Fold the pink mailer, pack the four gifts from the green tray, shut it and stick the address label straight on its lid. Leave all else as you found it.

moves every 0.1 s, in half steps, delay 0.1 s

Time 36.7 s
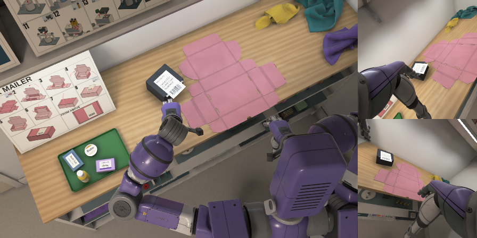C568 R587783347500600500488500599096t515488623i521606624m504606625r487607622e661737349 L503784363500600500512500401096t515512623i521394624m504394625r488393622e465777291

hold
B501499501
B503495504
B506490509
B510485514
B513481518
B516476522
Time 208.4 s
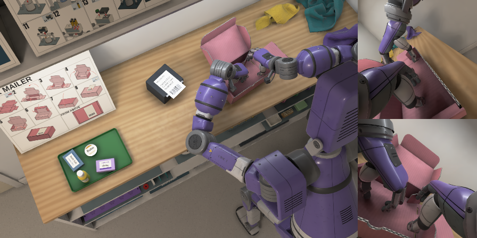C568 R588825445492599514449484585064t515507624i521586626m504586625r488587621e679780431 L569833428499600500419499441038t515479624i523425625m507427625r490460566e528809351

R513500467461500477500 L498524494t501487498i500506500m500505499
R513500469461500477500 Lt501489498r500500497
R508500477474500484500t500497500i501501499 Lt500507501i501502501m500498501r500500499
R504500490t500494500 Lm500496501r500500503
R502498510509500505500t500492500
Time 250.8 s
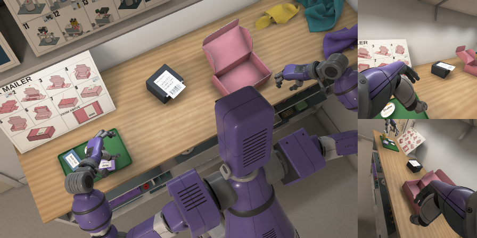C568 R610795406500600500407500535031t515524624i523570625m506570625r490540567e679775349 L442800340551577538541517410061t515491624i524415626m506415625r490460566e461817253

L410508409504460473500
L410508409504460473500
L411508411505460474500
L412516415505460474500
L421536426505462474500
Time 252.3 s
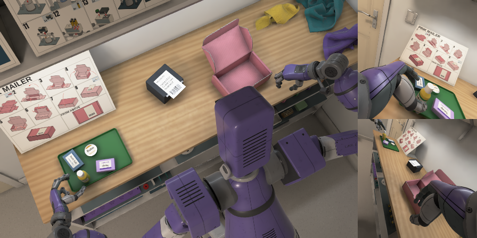C568 R610795406500600500407500535031t515524624i523570625m506570625r490540567e679775350 L412818314544554571585500447061t515491624i524415626m506415625r490460566e474830250

L519532538
L516526528
L510518520
L507512512
hold
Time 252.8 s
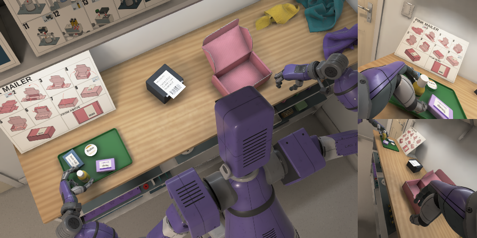C568 R610795406500600500407500535031t515524624i523570625m506570625r490540567e679775350 L416825322544554571585500447061t515491624i524415626m506415625r490460566e478834252

hold
L500500500
hold
Lt500497500i500502500m500503500
Lt500491500i500508500m500508500
Lt500488500i500511500m500512500
Lt500489500i500512500m500512500
Lt500490500i500513500m500512500
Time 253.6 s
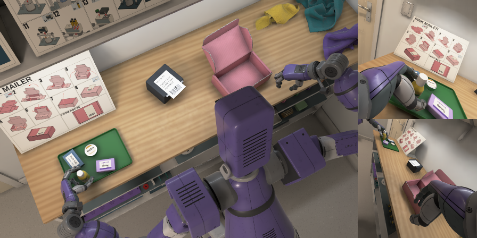C568 R610795406500600500407500535031t515524624i523570625m506570625r490540567e679775350 L416825323544554571585500447042t515482624i524424626m506425625r490460566e478834252

Lt500490500i500506500m500505500
Lt500497500i500506500m500505500
Lt500499499i500502499m500502499
Lt500493498i499505499m500506498r500499498
Lt501484496i499507498m500508497r500500497
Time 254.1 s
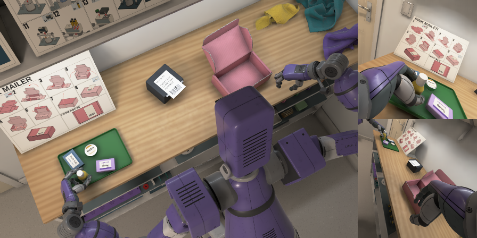C568 R610795406500600500407500535031t515524624i523570625m506570625r490540567e679775350 L416825323544554571585500447027t515475624i524435625m506433625r490460566e478834252

L500496500t501483495i499507498m500508497
L500478500t501486496i499508498m500508498r500500497
L500452500t500494498i500504499m500505499r500500497
L503416503501500502500t499499500i500502500
L510388513500504504500t499500500m500502500r500499497
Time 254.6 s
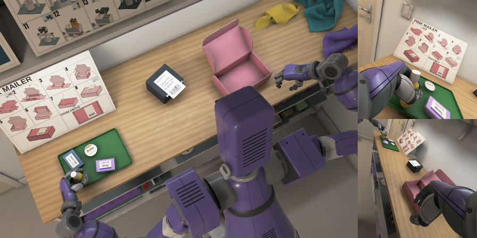C568 R610795406500600500407500535031t515524624i523570625m506570625r490540567e679775350 L416818323544554571585500448004t517462621i523444623m506441623r490459561e474830251

L531392539501512514500t499501501i500500501m500501501
L553414567503522525500t499501501m500500501r500499497
L570444588504528533500t499501501r500499498
L578464598504530537500r500499500
L581476599507530538500t500502501i501495501m500496501r500500502
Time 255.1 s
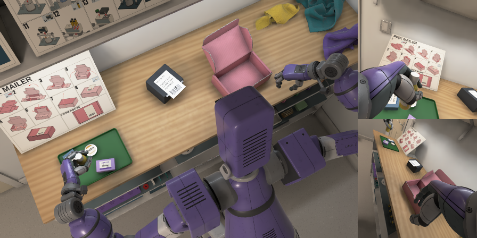C568 R610795406500600500407500536031t515524624i523570625m506570625r490540567e679775350 L429796339543563565573518434007t515464623i523443624m506442624r490458557e463822255

L581478601507532538500t500506502i501493501m500495501r501503507
L581478599506532536500r501503507
L551486562505520524500r500501506
L517496521m500499500
hold
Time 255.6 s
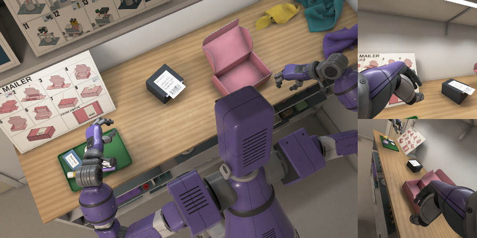C568 R610795406500600500407500535031t515524624i523570625m506570625r490540567e679775350 L446791360538572557548538421018t515470625i524437625m506437625r490460565e456817260

hold
L500500500500500500500
hold
hold
hold
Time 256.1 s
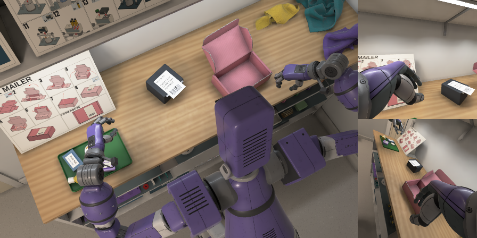C568 R610795406500600500407500535031t515524624i523570625m506570625r490540567e679775350 L446791360538572558548538421019t515470625i524436625m506436625r490460566e456817260

L481506480490504508500t500502500i500498500m500498500
L461514455480510519500t500507500i500492500m500492500
L442520431468514528500t500513500i500487500m500487500
L430526416462516535500t500515500i500485500m500486500
L422528408457518537500i500490500
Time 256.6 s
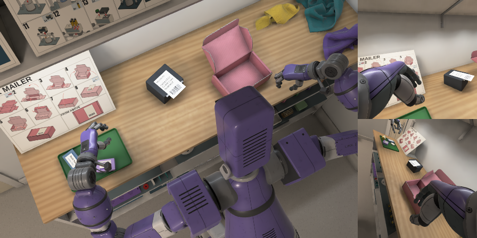C568 R610795406500600500407500535031t515524624i523570625m506570625r490540567e679775349 L436795348530586541536530412038t515479625i524426625m506426625r490460566e454810256

L423530410457518537500
L426536411457518539500
L430546416458518536500
L454558443471512525500
L479562474486506512500
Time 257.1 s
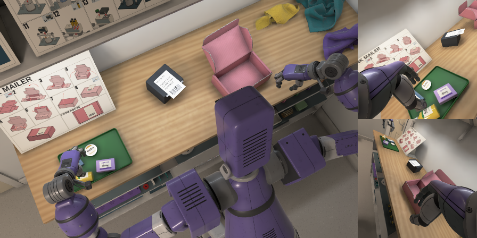C568 R610795406500600500407500535031t515524624i523570625m506570625r490540567e679775349 L416806324503600504515504401053t515487625i524419625m506420625r490460566e453804252

L492544490
L497516499
L500502500
hold
L500504500
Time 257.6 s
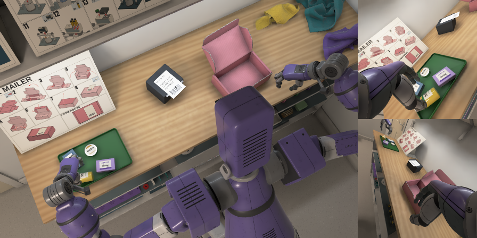C568 R610795406500600500407500536031t515524624i523570625m506570625r490540567e679775350 L415813321500600500514500401053t515487625i524419625m506420625r490460566e455806252

L500518494500496500500
L500538489500494500500
L499552492
L499558496
L500552500
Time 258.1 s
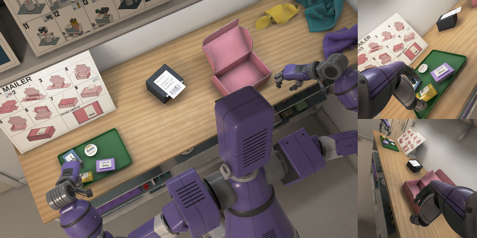C568 R610795406500600500407500535031t515524624i523570625m506570625r490540567e679775350 L414822320500600500516500401053t515487625i524419625m506420625r490460566e459813250

L500540500
L500526500
L500514500
L502508499
hold
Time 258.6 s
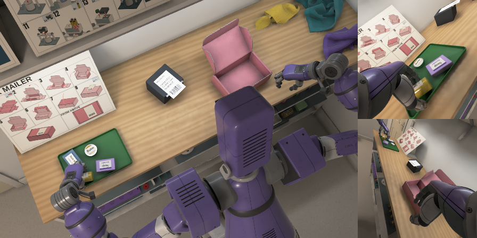C568 R610795406500600500407500535031t515524624i523570625m506570625r490540567e679775350 L414830320500600500516500401053t515487625i524419625m506420625r490460566e462816250

hold
hold
Lt500493500i500506500m500506500
Lt500487500i500511500m500511500
Lt500487500i500512500m500512500
Lt500498499i500509500m500508500
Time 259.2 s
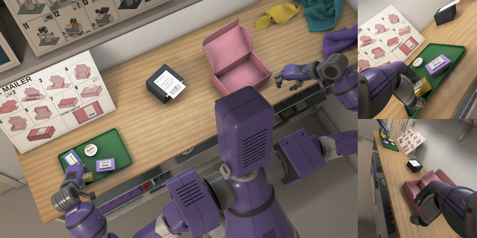C568 R610795406500600500407500535031t515524624i523570625m506570625r490540567e679775350 L414830320500600500516500401036t515480625i524428626m506429625r490460566e462816250

Lt501494498i499501499m500499499r500500499
Lt501483496i499504498m500502498r500500497
Lt502472492i499509497m499507496
Li499512497m499509497r500500497
Lt502475492i498517496m499513496r500500497e499508509
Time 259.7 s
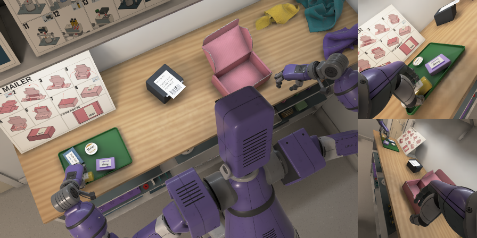C568 R610795406500600500407500535031t515524624i523570625m506570625r490540567e679775350 L414830320500600500516500401030t515474624i524428625m506430624r490460563e462816250

Le503522523
Lt502483495i499513497m500510497r500500497e503532533
Lt502483496i499512498m500508498r500499497e503534540
L500500500e504532542
L500488500m500509497r500499498e496508521
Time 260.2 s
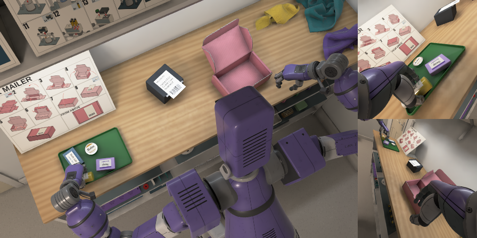C568 R610795406500600500407500536031t515524624i523570625m506570625r490540567e679775350 L414830320500600500516500401031t515476624i524429626m506431625r490459558e462824259

L500468500i499511497m500508497r500499498e484478493
L500434500e470446478
L501400502t502481495r500499499e458434493
L518390512500502500500e457440511
L541400527502504499500
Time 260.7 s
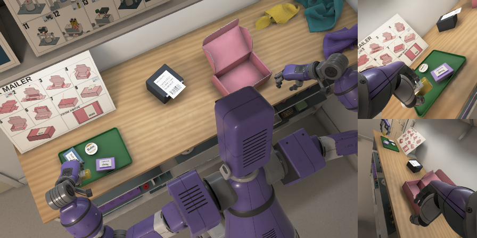C568 R610795406500600500407500535031t515524624i523570625m506570625r490540567e679775350 L416811321500600500516500401031t514476624i524430625m506432624r490457556e454812258

L568436546502508499500t503479494i499511497m499509497
L590470559502512499500t503476493i499512497m499510496
L600494566503512497500t504473492i498514497m499511496
L604500571503512497500i498514496
L604500571504514499500
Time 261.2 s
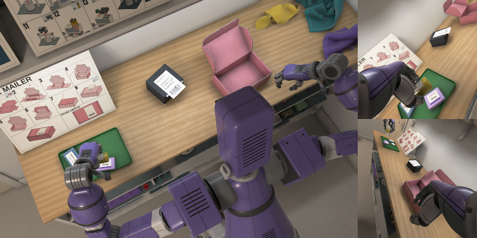C568 R610795406500600500407500535031t515524624i523570625m506570625r490540567e679775350 L439802336500600501507501400030t515476624i523430625m506432624r490457556e450805260

L602500567504514499500
L596500563505512496500e480456514
L586498558505510496500e479448517
L578498555506510498500e479452528
L577500551504510499500e481492559
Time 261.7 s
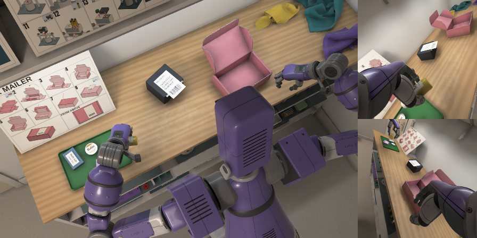C568 R610795406500600500407500535031t515524624i523570625m506570625r490540567e679775350 L463802352501600503496503400030t514476624i523430625m506432624r490457556e444792265

L577500551504510499500e486530590
L581498558504510499500
L590498563504512499500
L600498566504512499500
L602498567504512499500
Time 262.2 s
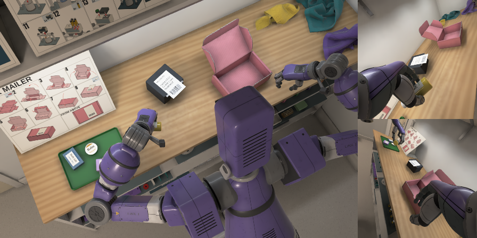C568 R610795406500600500407500535031t515524624i523570625m506570625r490540567e679774350 L486802368503600505486505401030t514476624i523430625m506432624r490457556e443800296

L604498571504514499500
L600498568503512497500
L601498565504512499500
L602498567504512499500
L600498568504512499500
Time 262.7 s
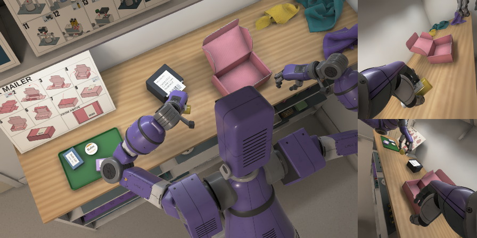C568 R610795406500600500407500535031t515524624i523570625m506570625r490540567e679774350 L514802387504600506475507403030t514476624i523430625m506432624r490457556e455801329

L600498568504512499500t503473491m500512495
L601498569504514499500
L601498569503514497500e566484568
L600498568505516496500e558468559
L599498570507522497500e559472550
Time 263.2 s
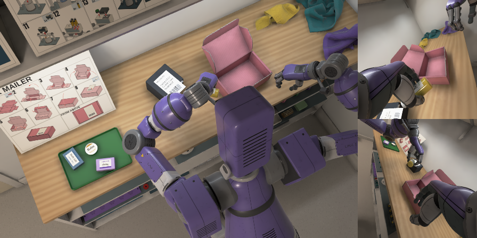C568 R610795406500600500407500535031t515524624i523570625m506570625r490540567e679775350 L542801406506600507463509408030t514476624i523430625m506432624r490457556e473796350

L595500572507530497500e567486544
L596502574509536494500e572492540
L599502575509538494500e564472537
L596500574509538494500e559440535
L594504574509540494500e564430530
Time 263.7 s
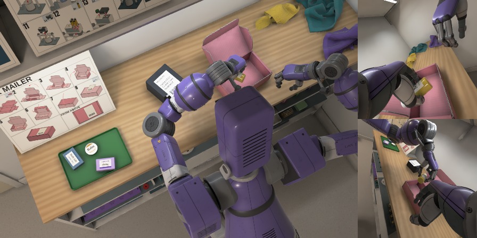C568 R610795406500600500407500535031t515524624i523570625m506570625r490540567e679775350 L568802425511599510436515425030t514476624i523430625m506432624r490457556e492787362

L592512575509538494500e581438526
L575526565508530493500e581460519
L542544539506518493500e541486505
L514550518505506496500e509502501
L499532507e496508500
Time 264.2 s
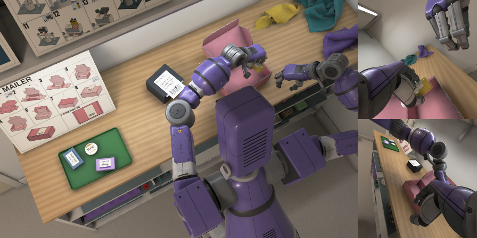C568 R610795406500600500407500535031t515524624i523570625m506570625r490540567e679775350 L585810438516598511421520442030t514476624i523430625m506432624r490457556e507777366

Lt503475493i499513497m500511496e496504500
Lt503478494i499512497m500510496r500499499
Lt502482496i499510498m500508497
Lm499508497
hold
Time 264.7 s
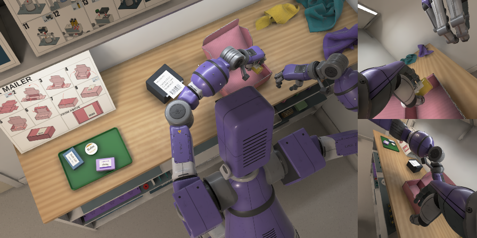C568 R610795406500600500407500535031t515524624i523570625m506570625r490540567e679775350 L585812438517598512421520442031t514477625i524430625m507432624r490456555e507778366

hold
hold
L498516501e498500501
L496538501e496506500
L497556503e497520499
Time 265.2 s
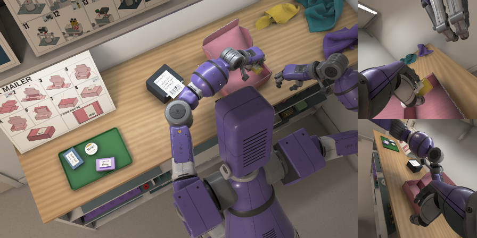C568 R610795406500600500407500535031t515524624i523570625m506570625r490540567e679775349 L584815438517598512421520442031t514477625i524430625m506432624r490456555e506778366

L500564500e499530498
L500556500e502530499
L500544500e501524497
L500532500
L500520500
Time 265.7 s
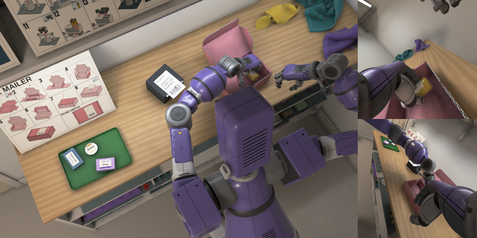C568 R610795406500600500407500536031t515524624i523570625m506570625r490540567e679775349 L584829438517598512421521442031t514477625i524430625m506432624r490456555e507785365

L500514500
L500506500t503478494i498511497m500509496
Lt504475493i498512497m500511496
Lt504473491i498514496m500512495
L500500500500502500500i499514496
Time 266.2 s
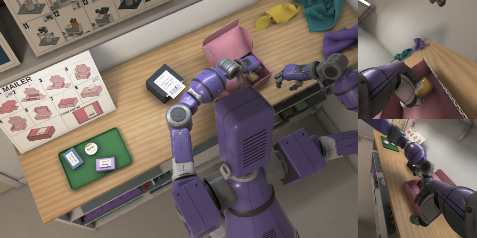C568 R610795406500600500407500535031t515524624i523570625m506570625r490540567e679775349 L584831438517598512421521442030t515476625i523430625m507432624r490456555e507786365

hold
L500500500
Lt502480495i499510498m499509497
Lt501493499i499503499m500503499
Lt500501500i500499500m500499500
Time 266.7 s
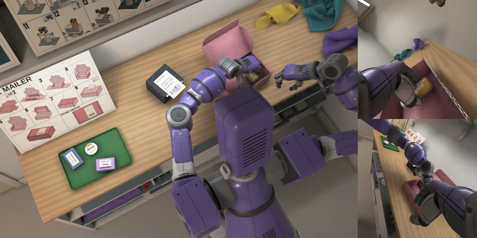C568 R610795406500600500407500535031t515524624i523570625m506570625r490540567e679775349 L584831438517598512421521443031t515477624i524430625m507432624r490456555e507787365

Lt500501500i500499500m500499500
Lt500501500i500498500m500498500
Lt500502500i500498500m500498500
Li500498500m500498500
Li500499500
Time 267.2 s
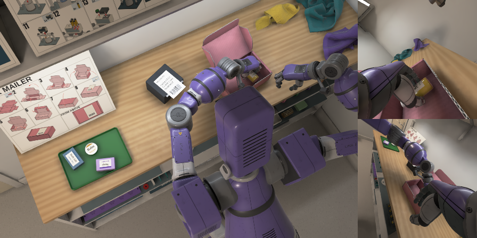C568 R610795406500600500407500535031t515524624i523570625m506570625r490540567e679775349 L584831438517598512421521443037t515480625i524427625m507429624r490456555e507787365

Lt500501500m500499500r500502504
L500488500r500502505
L500470500
L500446500m500499501r500501503
L500426500r500501503
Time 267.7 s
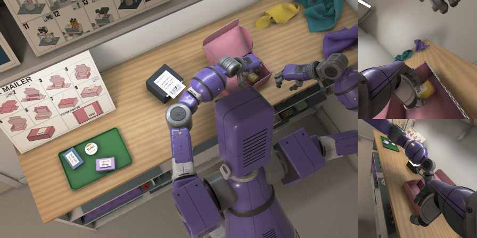C568 R610795406500600500407500535031t515524624i523570625m506570625r490540567e679775349 L584824438517598512421521443038t515481625i524427625m507428624r490459560e506783365

L500410500m500499501r500501504e499440503
L496404495r500501504e493426499
L466422475499498503500r500500503e454434488
L433448451497498503500m499499500e413452477
L407472434495498504500r500500501e390474467
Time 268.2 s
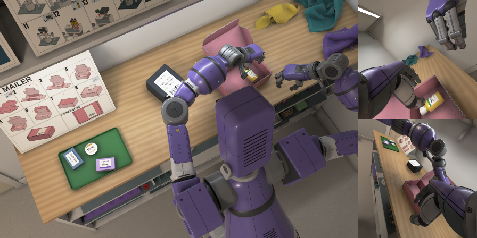C568 R610795406500600500407500535031t515524624i523570625m506570625r490540567e679775349 L577803433515598512421519442039t515481625i524427625m507427625r490460565e497767363

L399490426493498505500e385492455
L396496423494496507500
L396496423494496507500
L397496425493498505500
L394500428493498505500e413500429
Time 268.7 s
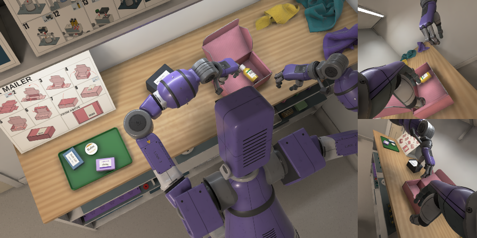C568 R610795406500600500407500535031t515524624i523570625m506570625r490540567e679775349 L550801413510599509422513439039t515481625i524427625m506426625r490460566e468766348

L387502433493500505500e415500418
L384502436495500504500
L386504440
L385506443497500503500
L380506442e448514402
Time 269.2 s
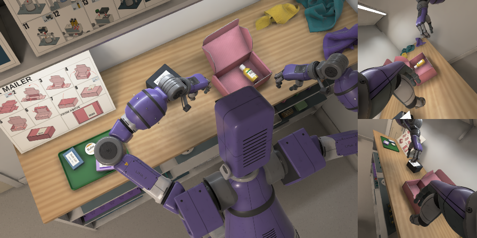C568 R610795406500600500407500535031t515524624i523570625m506570625r490540567e679774349 L519801396507600506422509438039t515481625i524427625m506426625r490460566e448769324

L385504443496500501500
L382504442494498502500
L383506444
L380506442497500503500e481508404
L382504442497500503500
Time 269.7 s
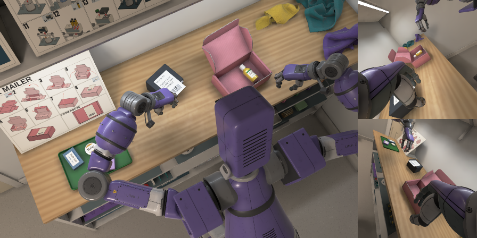C568 R610795406500600500407500535031t515524624i523570625m506570625r490540567e679774349 L488802380506600504423507437039t515481625i524427625m506426625r490460566e440772298

L382504442497500503500
L385506443
L382504442497498503500
L382504442
L382506442497500503500
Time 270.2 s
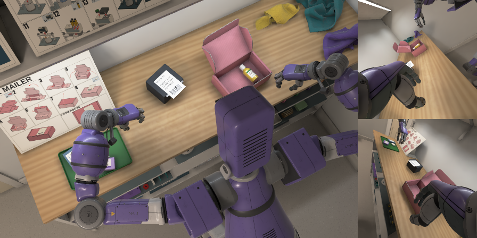C568 R610795406500600500407500535031t515524624i523570625m506570625r490540567e679774349 L457802364504600503423505436039t515481625i524427625m506426625r490460566e440775279

L382506442497500503500
L383504444497498503500
Re498500501 L380504442497498503500e501494491
L382504442e500494504
L382504442497500503500e496494517
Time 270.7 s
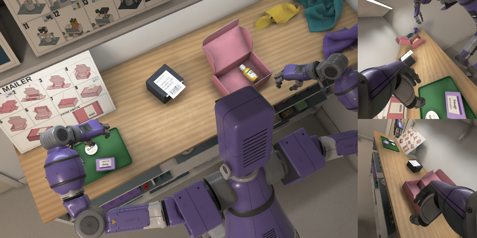C568 R610795406500600500407500535031t515524624i523570625m506570625r490540567e679774349 L426803348502600502424503435039t515481625i524427625m506426625r490460566e440774274

L385512445495500504500e497492529
L389520448e496490543
L426542465497498503500
L465558482
L489544494
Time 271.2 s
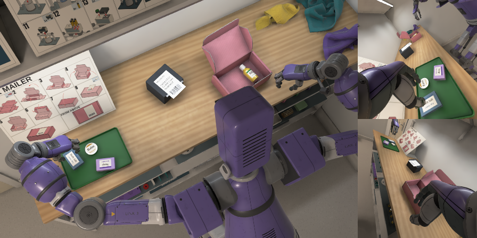C568 R610795406500600500407500536031t515524624i523570625m506570625r490540567e679774349 L404811337501600501424501435039t515481625i524427625m506426625r490460566e439774281

hold
L498502501
hold
L500500500
L501500502t500502500i500497500m500498500
L499506513t500508500i500491500m500492500
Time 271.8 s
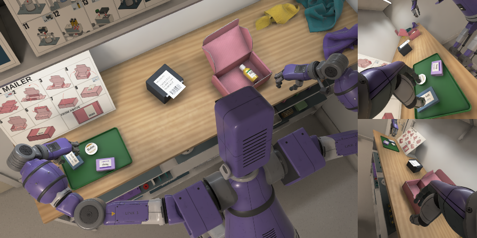C568 R610795406500600500407500535031t515524624i523570625m506570625r490540567e679774349 L403813337500600500424500435040t515481625i524427625m506426625r490460566e439775281

L497514525500498500500t500511500i500488500m500489500
L499528518
L500540506
L500548500
L500552500
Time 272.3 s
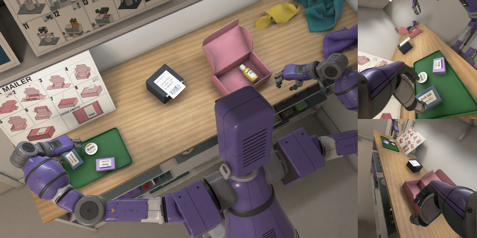C568 R610795406500600500407500535031t515524624i523570625m506570625r490540567e679774349 L403820340500600500425500434062t515492625i524414625m506415625r490460566e439778283

L500548500
L500542500
L500528500
L500516500
hold
